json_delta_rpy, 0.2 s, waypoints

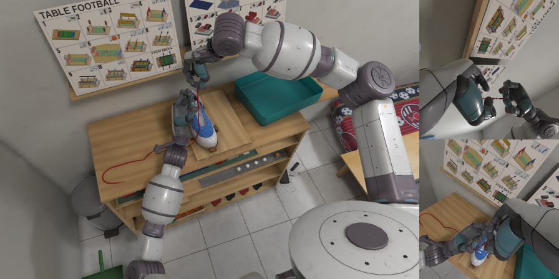R 793 78 1169, -17 14 -98, 97 21 -13, 0, tips 25 50 133, 29 64 135, 9 56 79. L 796 87 1117, -6 -58 81, -99 11 0, 7, tips 25 -39 133, 27 -78 136, 9 -55 92. Base. Camera 176 271 1826, 51 -20 -84, -37 -93 0

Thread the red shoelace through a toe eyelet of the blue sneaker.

{"right": {"thumb": {"thumb_x": 0.7, "thumb_y": 8.5, "thumb_z": -4.8}, "index": {"index_x": 0.5, "index_y": -8.5, "index_z": -4.9}, "middle": {"middle_x": 0.0, "middle_y": 0.1, "middle_z": 0.0}}, "left": {"position": {"x": -0.1, "y": -0.2, "z": -0.2}, "thumb": {"thumb_x": 0.1, "thumb_y": -0.9, "thumb_z": 0.7}, "index": {"index_x": 0.0, "index_y": 0.0, "index_z": -0.1}, "middle": {"middle_x": 0.0, "middle_y": -0.1, "middle_z": 0.0}}, "base": {"forward": -0.1, "left": 0.0, "turn_left": 0.0}}
